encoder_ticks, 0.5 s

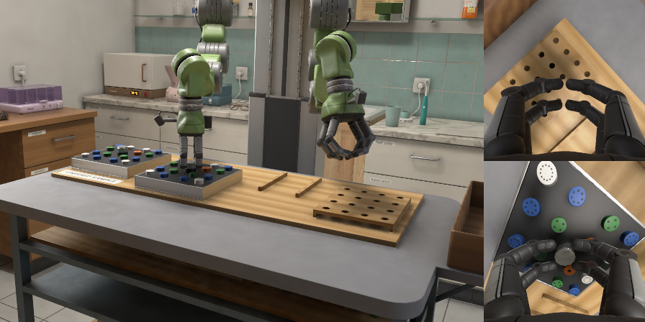R joints -24 19 41 45 131 133 -60, 560 21 57, 0 0 -100, -81 -58 0, 21, tips 19 -19 130, 18 19 131, -18 19 131, -18 -19 131. L joints 22 -5 55 74 125 129 -116, 531 420 127, 27 27 -93, 72 -70 0, 2, tips 18 9 130, 18 -9 130, -18 -10 131, -18 9 131. Torso joints 706. Base. Camera 1613 719 390, -86 -45 -24, -47 88 3
1770,2270,2517,2558,3537,3565,1363,21,19,-19,130,18,19,131,-18,19,131,-18,-19,131,2298,1992,2668,2891,3468,3515,727,2,18,9,130,18,-9,130,-18,-10,131,-18,9,131,706,0,0,2048

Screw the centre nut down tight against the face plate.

1769,2253,2586,2479,3562,3524,855,9,19,-12,130,18,11,131,-18,11,131,-18,-11,131,2298,1992,2668,2891,3468,3515,728,3,18,9,130,18,-9,130,-18,-10,131,-18,9,131,706,0,0,2048
